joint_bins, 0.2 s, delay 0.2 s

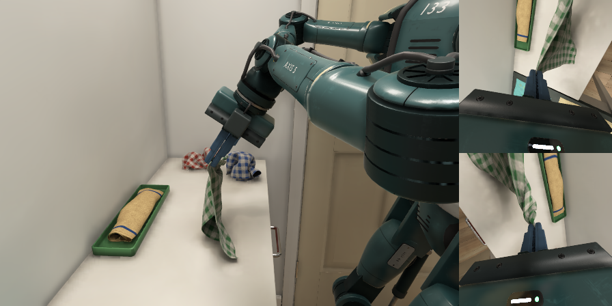R joints 101 32 -119 115 52 -61 8, 494 -94 966, 54 8 -84, 84 -1 55, 2. L joints 71 43 -75 120 50 -84 -19, 490 130 1016, 53 -9 -84, -84 0 -54, 2. Torso joints 448. Base. Camera 397 663 1208, 11 -94 -32, -99 -12 0

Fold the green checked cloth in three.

131 129 130 139 118 119 138 2 138 126 135 136 133 117 132 0 128 128 128 128
